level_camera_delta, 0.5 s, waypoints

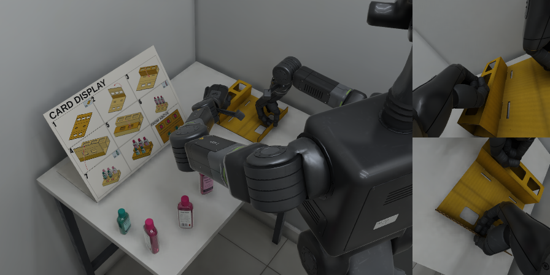R 227 1057 1106, 32 92 -25, -73 40 55, 4, tips 15 35 123, 22 53 122, 6 54 121, -10 42 57, -22 41 51. L 62 1037 1181, 14 87 47, -20 49 -85, 0, tips 34 -68 97, 21 -42 63, 6 -40 64, -10 -37 58, -22 -37 55. Base. Camera 1074, 0 71 70, 100 0 0

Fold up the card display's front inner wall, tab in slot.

R491500505500500500509t500498501i502508503m500506504r500498507l501499506 L500522497500500503500t499517513i500500500m500500500r500501501l500500499 B500500500
